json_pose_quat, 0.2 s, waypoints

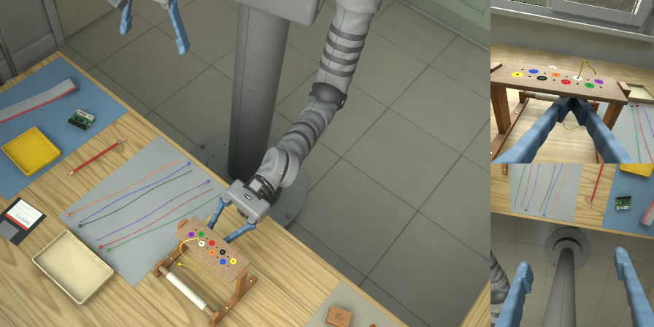R 400 -115 1137, 0 0 -100, 3 -100 0, 124. L 692 147 890, 94 -30 -18, -31 -95 0, 0. Camera 1122 346 1937, -53 -16 -83, -39 92 7
{"right": {"position": [0.400, -0.115, 1.137], "rotation": [0.001, -1.000, -0.013, 0.000], "gripper": 0.124}, "left": {"position": [0.692, 0.147, 0.890], "rotation": [0.099, 0.757, -0.121, 0.634], "gripper": 0.000}}

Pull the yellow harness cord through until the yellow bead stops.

{"left": {"position": [0.677, 0.152, 0.871], "rotation": [0.097, 0.756, -0.125, 0.635]}}
